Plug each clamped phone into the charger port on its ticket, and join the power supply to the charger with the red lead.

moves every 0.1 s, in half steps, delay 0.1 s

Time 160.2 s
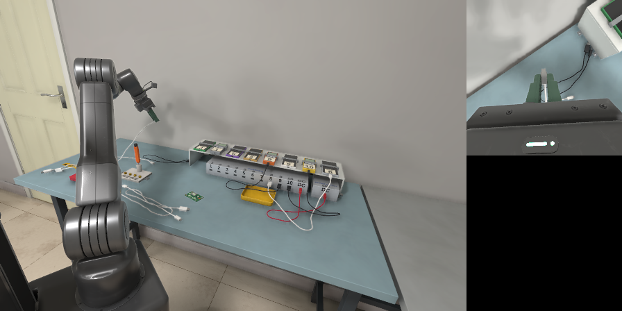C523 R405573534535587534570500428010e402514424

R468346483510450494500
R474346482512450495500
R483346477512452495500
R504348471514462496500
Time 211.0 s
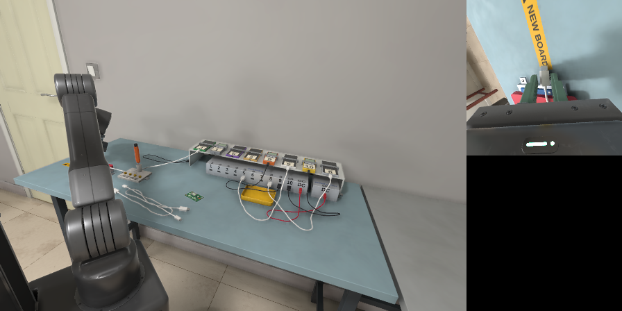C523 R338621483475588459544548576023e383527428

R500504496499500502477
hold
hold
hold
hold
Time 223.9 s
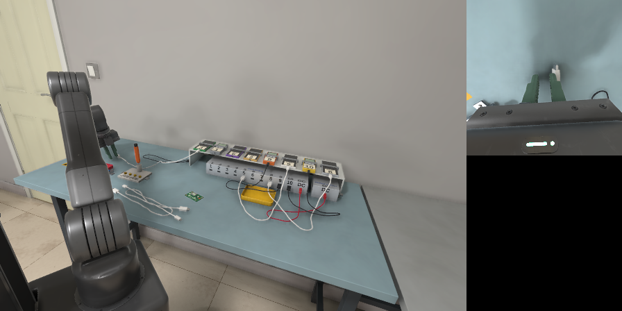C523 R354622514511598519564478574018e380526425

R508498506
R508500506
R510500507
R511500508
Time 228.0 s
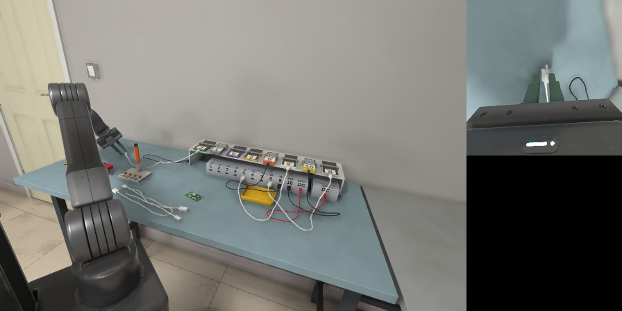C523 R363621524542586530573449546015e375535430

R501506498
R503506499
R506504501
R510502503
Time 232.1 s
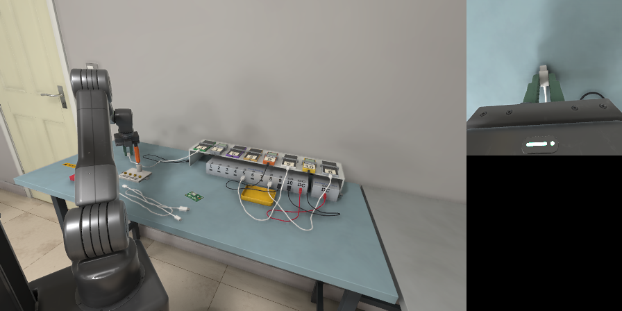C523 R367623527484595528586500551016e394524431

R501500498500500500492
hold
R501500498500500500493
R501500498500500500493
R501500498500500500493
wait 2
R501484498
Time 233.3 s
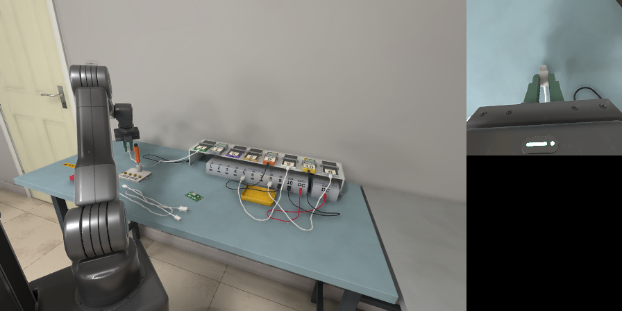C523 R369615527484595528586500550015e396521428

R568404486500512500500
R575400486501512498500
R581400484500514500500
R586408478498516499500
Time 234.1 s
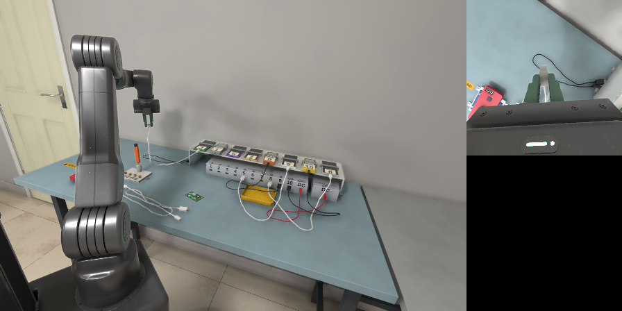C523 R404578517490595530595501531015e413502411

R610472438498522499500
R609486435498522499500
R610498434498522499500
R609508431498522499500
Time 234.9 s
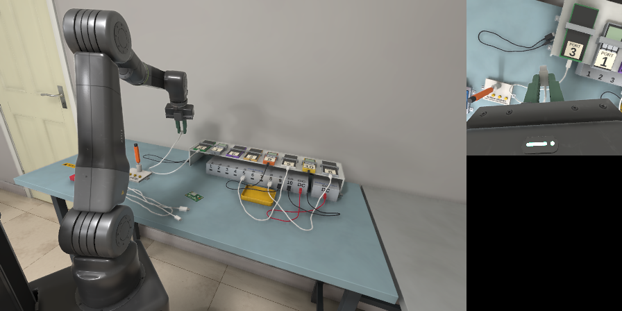C523 R451578490500595531600501498015e428492388

R594556437498520499500
R591566439498518499500
R588572440500518500500
R585576441500518500500
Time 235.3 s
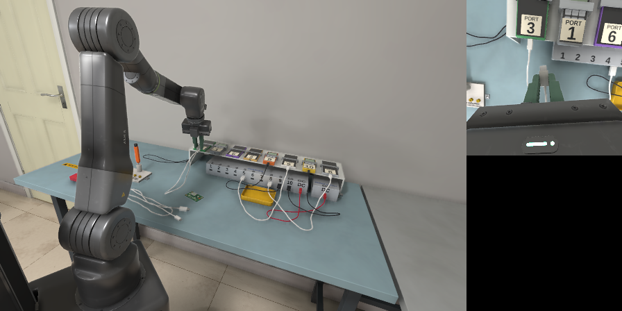C523 R471591477504595530599500484015e433491385

R585574443498518499500
R577570448498516499500
R570566458500514500500
R558560481501512498500
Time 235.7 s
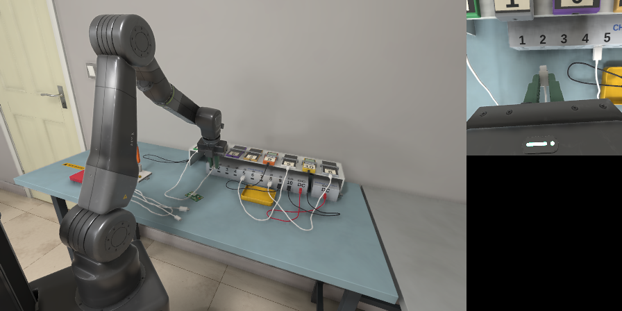C523 R488607466508596529596501472015e440493389

R543552505499508497500
R525538520498504499500
R515524524
R506512514
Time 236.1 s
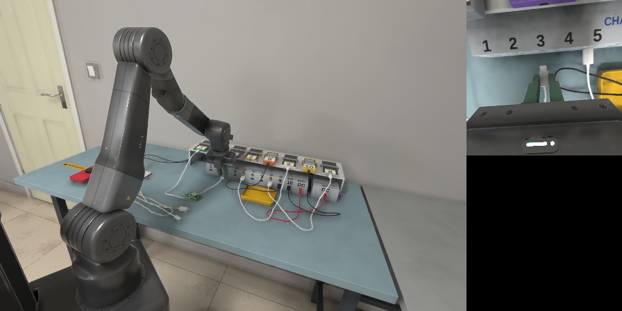C523 R497617467509596527594500467015e447497398

hold
hold
hold
hold
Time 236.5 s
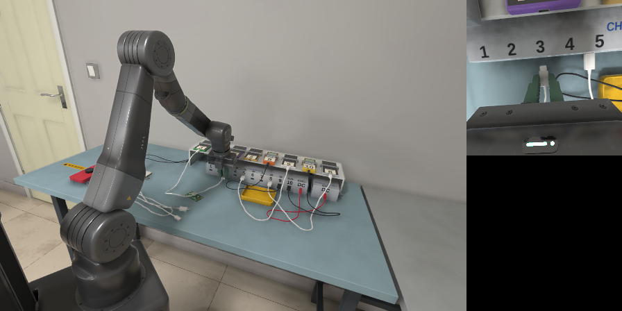C523 R497618468509596528594500467015e448499400

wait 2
R497498496
hold
R498498499
hold
R500498500
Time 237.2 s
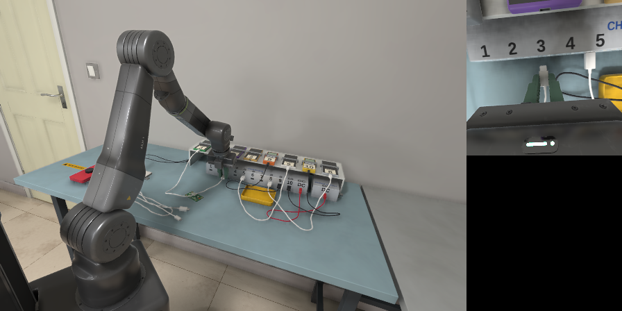C523 R497618468509596528594500467015e448498400

R502496505
R504496514
R507498517
R508498515
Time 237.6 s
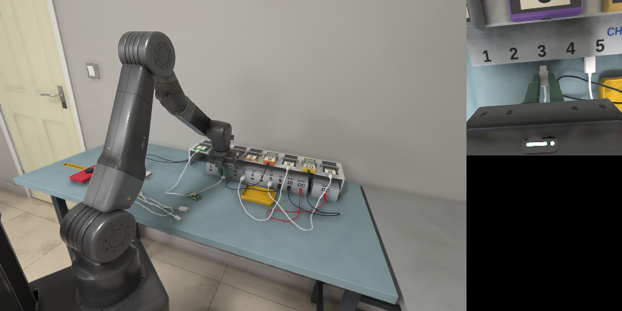C523 R497618471509596527594500467015e448499401

R505498512
R503498511503500499500
R505496516
R506496519506500497500
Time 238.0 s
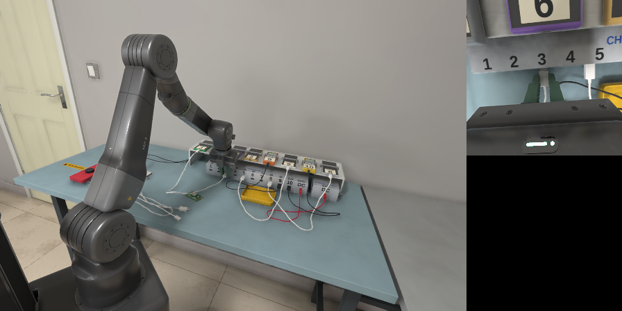C523 R498618473509596527594500467015e449500403

R506496519
hold
hold
hold
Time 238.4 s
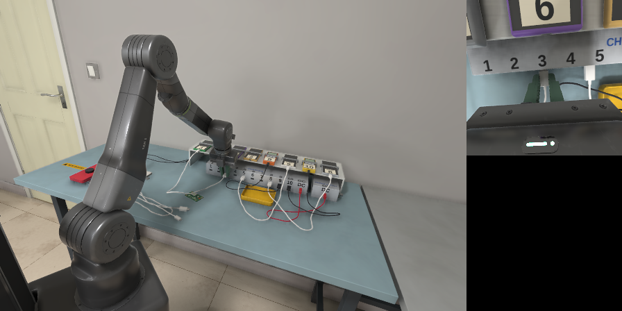C523 R499618473510596527594500467015e449500404

R506496519508500498500
R508496523
R509496525509500496500
R510496528511500497500
R510496528
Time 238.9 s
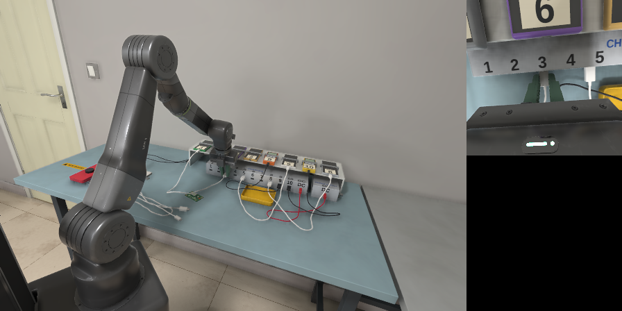C523 R499618474510596528594500467015e450501404

hold
hold
hold
R503496511505498496500
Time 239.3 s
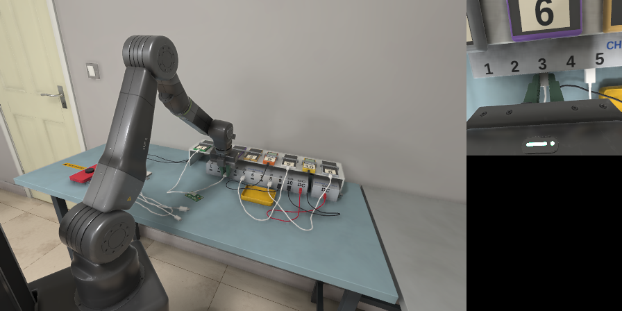C523 R499618474509595528594501467015e450501404

R500496500501498498500
R499496497
hold
hold
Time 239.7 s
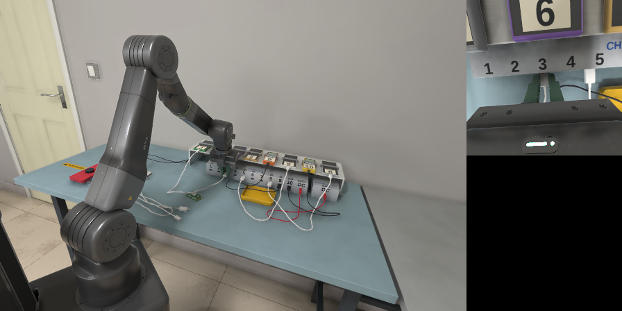C523 R499618474510596528594500467015e450500404

R498496499503500499510
hold
hold
hold
hold
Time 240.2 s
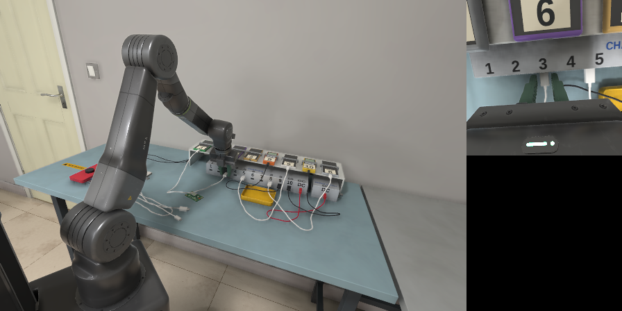C523 R499618474510595529594500467025e449500404

hold
R498486492
R495472484
R484464471497504501500
R471468460495508502500
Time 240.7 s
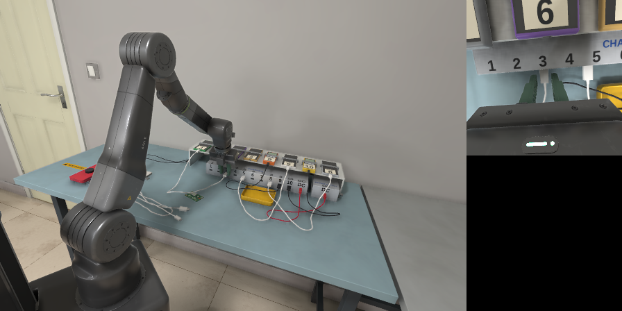C523 R498615473510595529594500467025e448499401

R455478444495512502500
R442486431494518503540
R429490420491522504540
R424490412488524505540
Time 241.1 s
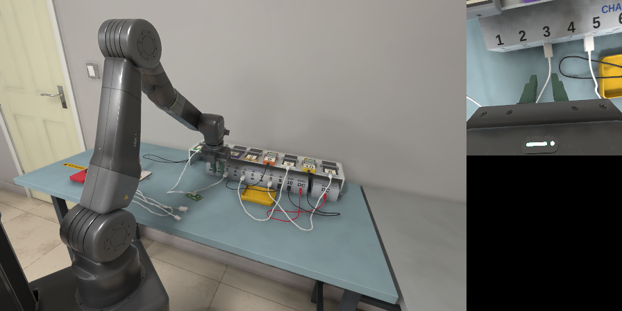C523 R489610462511596524591500459025e441493391

R427490416490522506540
R437492426492520507540
R449498442493516505540
R462502457494512503540
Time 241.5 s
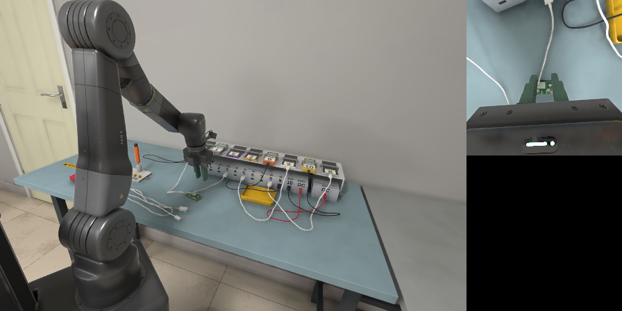C523 R474609444510598516583500444025e433489377

R477512474496508503540
R489520487498504504521
R497516496
R501506498
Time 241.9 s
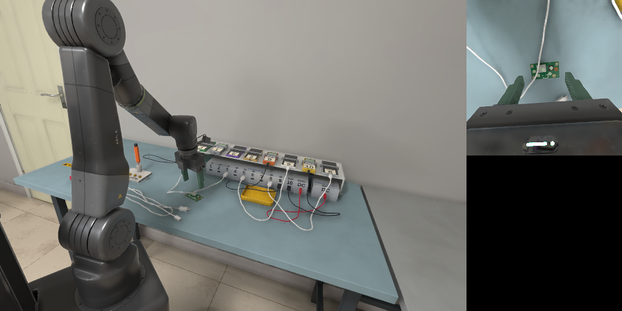C523 R469611438509599512579500439082e431488374

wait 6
R500500500
hold
R502500501
hold
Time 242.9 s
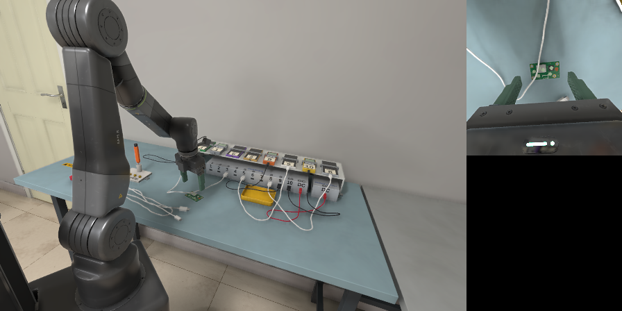C523 R469612438509599512579500439082e432488374

hold
R500508500497500501491
R500518500494500503500
R502530501489500508500
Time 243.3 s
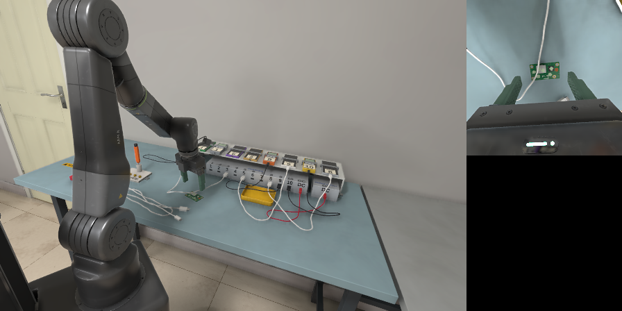C523 R469612438509599511579500439082e432489375

R504538500487500511500
R504540502488500510500
R502536501489500508500
R500528500
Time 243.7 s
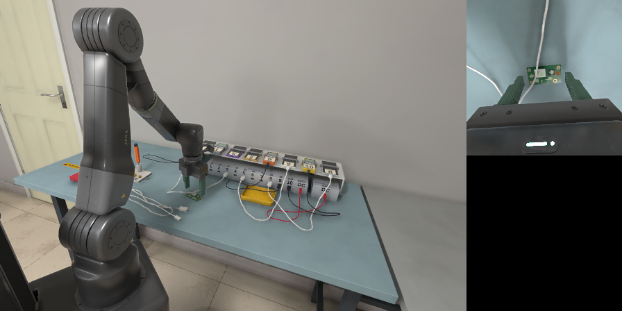C523 R469620439502600503579500439073e436491386

R501520498
hold
hold
hold
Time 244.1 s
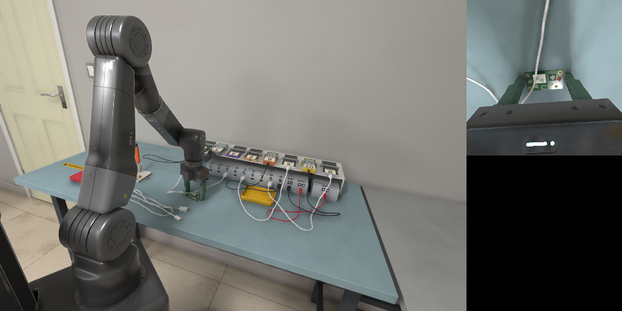C523 R470625439500600500579500439073e438493391

R500500500500500500492
hold
hold
hold
hold
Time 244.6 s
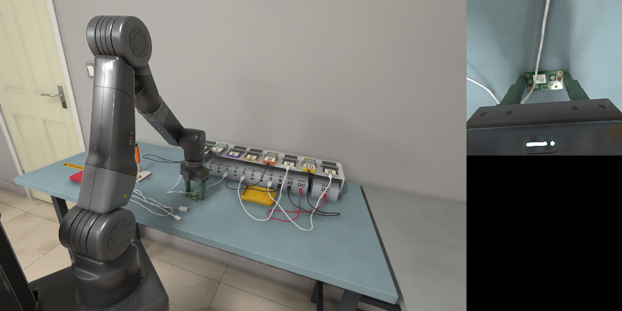C523 R470625439500600500579500439067e438493391

hold
R499500497500500500497
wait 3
R493498505500494500500
R484498514500486500500
R476498524500480500500
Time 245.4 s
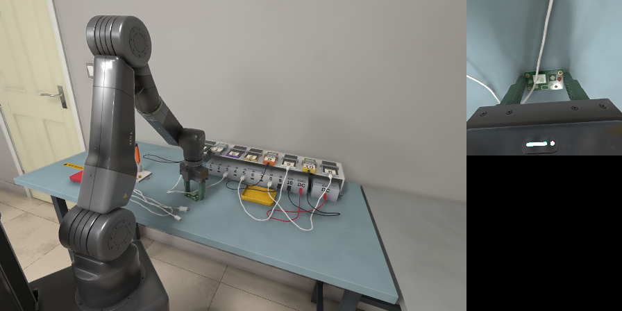C523 R469624440500600500581500442067e437493391

R473498526500476500500
R469498529500474500500
R469498529500476500500
R475500525500480500500
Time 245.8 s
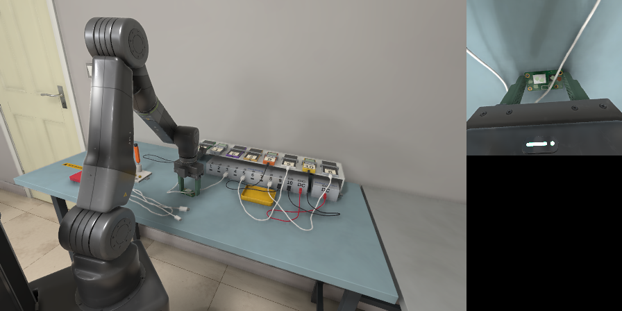C523 R462624446500600500590500457067e435494394

R482502517502484501507
R489500508502490501500
hold
hold
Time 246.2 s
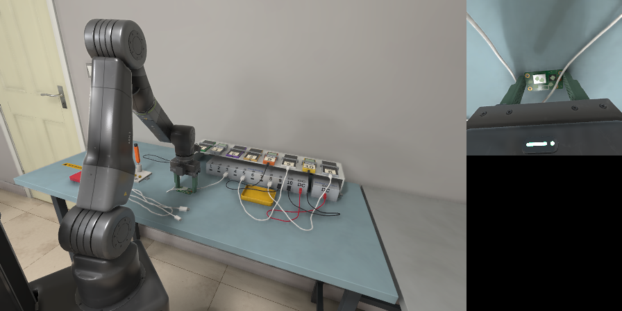C523 R459625449500600500594500466069e433494396

hold
hold
R501484498
R500466500
R499448506500504500500
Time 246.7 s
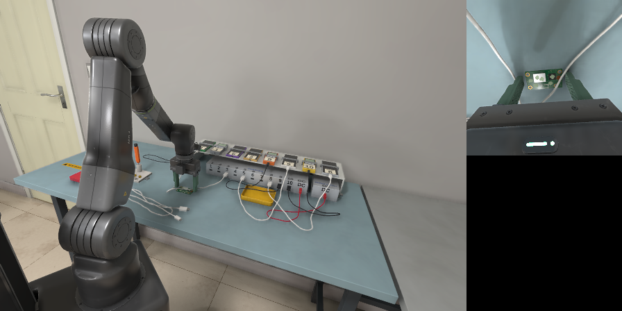C523 R459622449500600500594500466074e433494395

R498440517503512499500
R494438537506522497500
R491442556507532495460
R488440575510542494460
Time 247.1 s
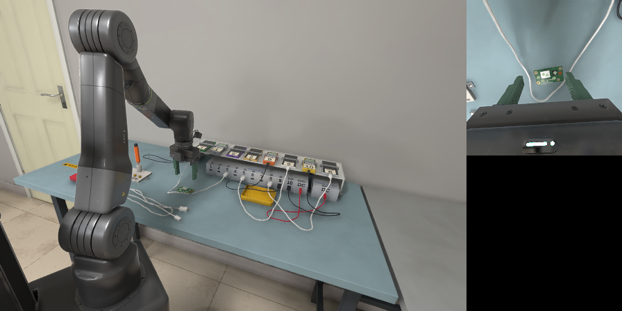C523 R458610455502600503589500455074e432492388

R485436589511550492460
R483440597512556490500
R482452599512558490500
R484468591510554489470
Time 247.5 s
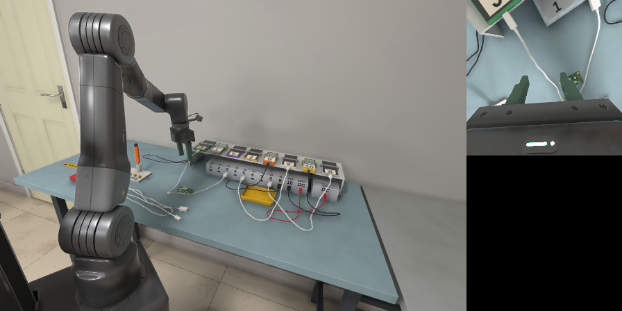C523 R455597475511599508566499425044e429493391

R487480581507548490500
R489488564506538492500
R493494548506530494500
R496496529503520495500
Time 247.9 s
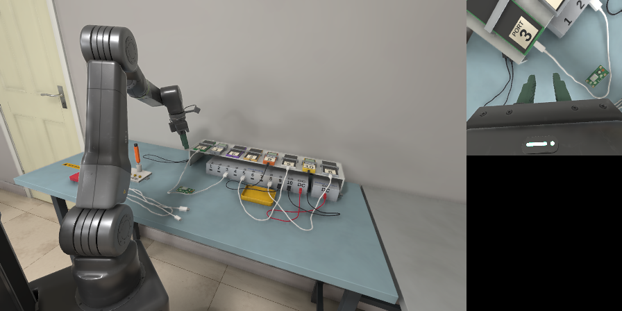C523 R452593491520598508538500408025e426497403

R496498520502512496500
R498498517502510496500
R498500521502514496500
R494500537503522495500
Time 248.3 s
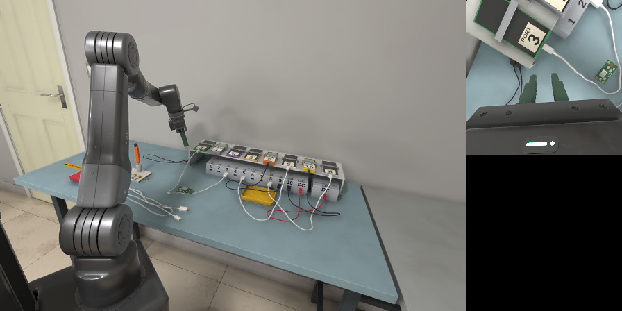C523 R451593496524597507528500404025e425500408

R491502552502530492500
R487508568501540489500
R485516580502546488500
R487528581500546487500
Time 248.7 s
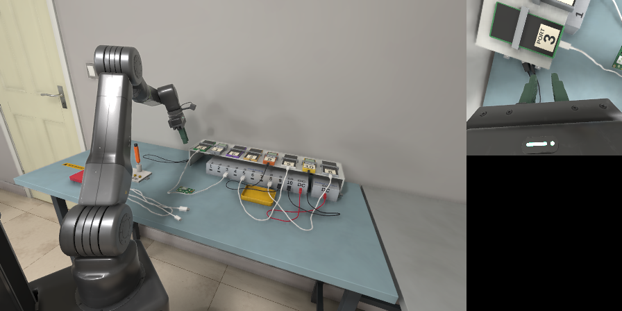C523 R449594509531595501503500400025e422507419

R489538571499542488500
R495546552500534491500
R503546533501522494500
R508540515500512496500
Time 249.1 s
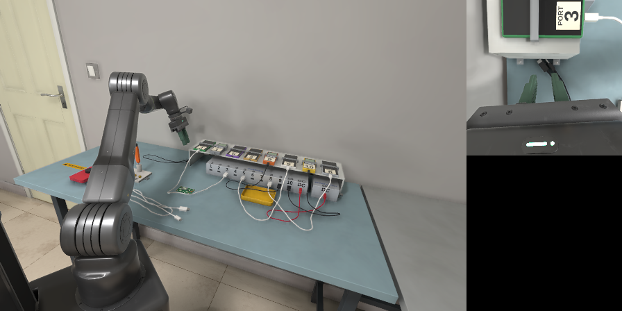C523 R447603523537592490475500403025e419525438

R510534503
R506520497
hold
hold
